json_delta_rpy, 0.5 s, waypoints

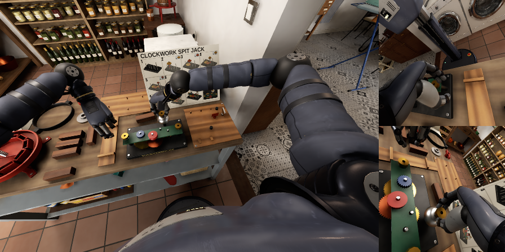R 535 -10 939, 0 0 -100, 67 74 0, 20, tips 11 30 123, 24 63 125, 7 66 125, -10 41 57, -22 41 51. L 494 219 952, -1 -1 -100, 93 37 -1, 34, tips 15 -22 124, 23 -71 126, 6 -71 125, -10 -40 66, -22 -40 59. Base. Camera 119 -20 1400, 55 -16 -82, -28 -96 0

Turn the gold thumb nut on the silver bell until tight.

{"right": {"position": {"x": 2.4, "y": -0.6, "z": 0.5}, "rotation": {"roll": -0.4, "pitch": -0.1, "yaw": -54.0}, "grip": 0.06, "thumb": {"thumb_x": 9.7, "thumb_y": 19.4, "thumb_z": -6.5}, "index": {"index_x": -2.4, "index_y": -10.2, "index_z": -3.7}, "middle": {"middle_x": -1.0, "middle_y": -10.8, "middle_z": -4.4}, "ring": {"ring_x": -0.9, "ring_y": 2.7, "ring_z": -1.6}, "little": {"little_x": 0.0, "little_y": 1.0, "little_z": -0.9}}, "left": {"position": {"x": -0.1, "y": 0.0, "z": 0.5}, "rotation": {"roll": 0.0, "pitch": -0.1, "yaw": 0.0}, "grip": 0.36, "thumb": {"thumb_x": -0.1, "thumb_y": 0.0, "thumb_z": 0.0}, "index": {"index_x": -0.1, "index_y": -0.6, "index_z": 0.1}, "middle": {"middle_x": 0.0, "middle_y": 0.1, "middle_z": 0.0}, "ring": {"ring_x": 0.0, "ring_y": -0.1, "ring_z": -0.4}, "little": {"little_x": 0.7, "little_y": -0.1, "little_z": -0.5}}}
